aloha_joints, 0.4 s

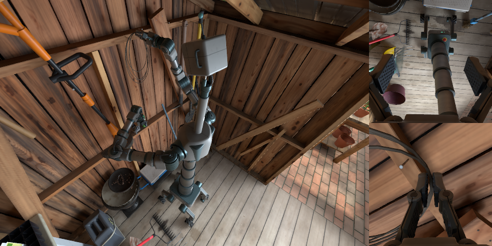R joints 124 5 -34 63 24 -84 -35, 536 -94 1906, 99 7 9, -5 -47 88, 7. L joints 85 32 -68 107 -89 109 -105, 439 109 1255, 0 0 -100, 0 -100 0, 96. Torso joints 558. Base. Camera -279 591 2241, 36 -57 -74, -81 -58 6
[1.481, 0.554, -1.194, 1.873, -1.552, 1.903, -1.836, 1.00, 2.171, 0.093, -0.597, 1.108, 0.413, -1.463, -0.610, 0.07, 0.558, 0.000, 0.000, 0.000]

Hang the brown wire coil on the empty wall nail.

[1.481, 0.555, -1.194, 1.874, -1.552, 1.903, -1.835, 1.00, 2.115, 0.096, -0.605, 1.054, 0.396, -1.358, -0.626, 0.00, 0.558, 0.000, 0.000, 0.000]
